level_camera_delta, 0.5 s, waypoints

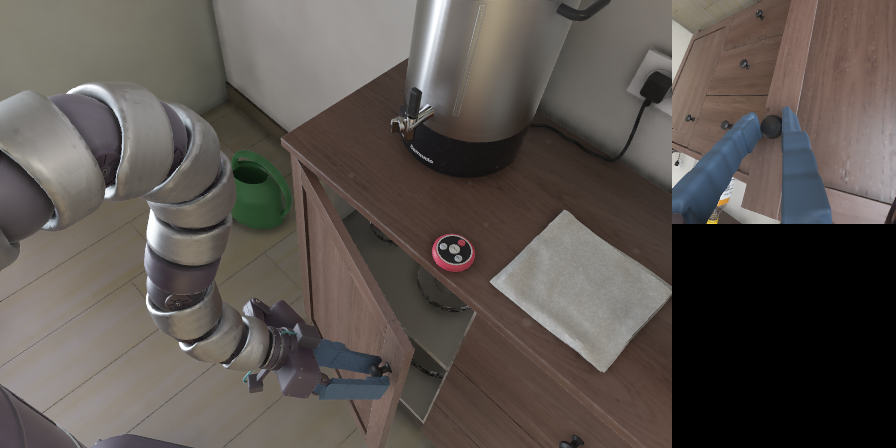R 66 905 343, 82 57 7, -30 33 89, 34. Camera 1553, 1 82 58, 100 -1 0

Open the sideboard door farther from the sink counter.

R389497475499526501478
